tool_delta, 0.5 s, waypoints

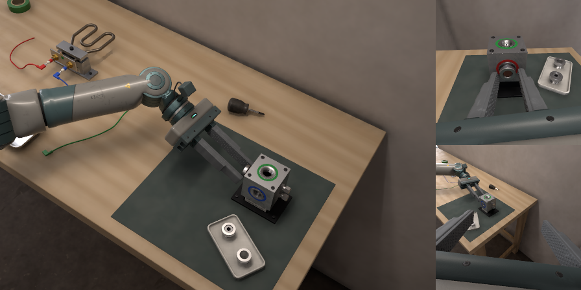R 314 571 186, -12 43 89, 99 6 10, 128. L 95 844 601, 75 37 -55, -54 -14 -83, 37. Camera 906, 4 78 62, 100 -5 0

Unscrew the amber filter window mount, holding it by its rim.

R500500499500500500500 L502500500547501618500
